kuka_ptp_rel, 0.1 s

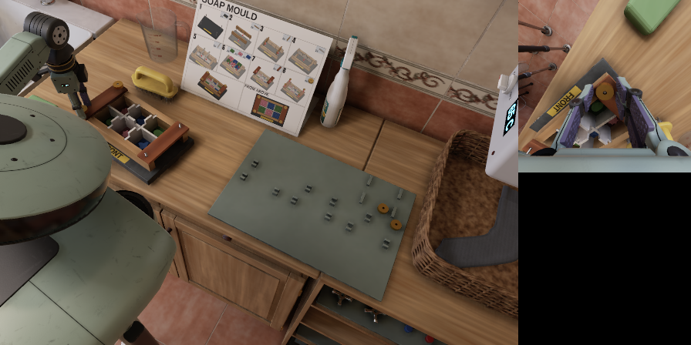R joints -116 110 76 101 67 99 -125, 450 416 98, 0 0 -100, 69 72 0, 37. Torso joints 602. Base. Camera 71 -371 911, 50 27 -82, 56 -82 7

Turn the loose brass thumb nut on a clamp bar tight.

PTP_REL {A1 -0.03, A2 0.13, A3 0.05, A4 -0.06, A5 -0.05, A6 -0.05, A7 -11.51}
GRIP(0.4)
